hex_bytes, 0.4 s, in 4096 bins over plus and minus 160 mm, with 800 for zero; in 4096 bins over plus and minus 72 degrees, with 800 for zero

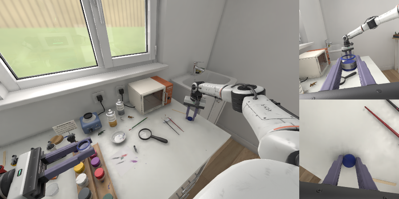R 296 566 596, 0 100 0, -91 0 42, 35. L -198 328 213, 82 0 57, 57 0 -82, 36. Base. Head -35 34. Camera 580, 0 56 83, 100 0 0

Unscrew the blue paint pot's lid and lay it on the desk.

7FE802822800800800A05800800800800800800FFA800800800800800
